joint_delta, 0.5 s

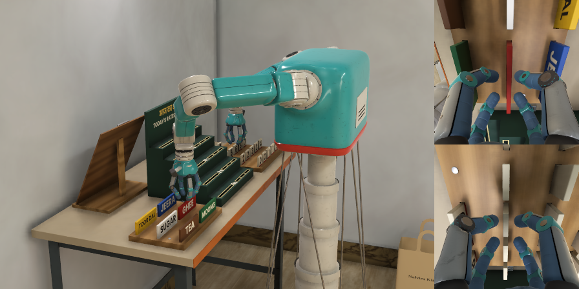R joints 59 64 -77 92 -99 68 86, 462 -354 858, 0 0 -100, -72 69 0, 33, tips 0 -23 123, 23 0 123, 0 23 123, -23 0 123. L joints 76 71 -105 114 -101 55 107, 378 331 869, 0 0 -100, 70 72 0, 33, tips 0 23 123, 23 0 123, 0 -23 123, -23 0 123. Torso joints 508. Base. Camera -454 2049 1618, 37 -88 -29, -92 -38 -1

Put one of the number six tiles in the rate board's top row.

R494492498489495493497492t500504500i495500500m500495500r505500500 L500500500500500500499501t500500500i501500499m500499499r500500499 B500500500
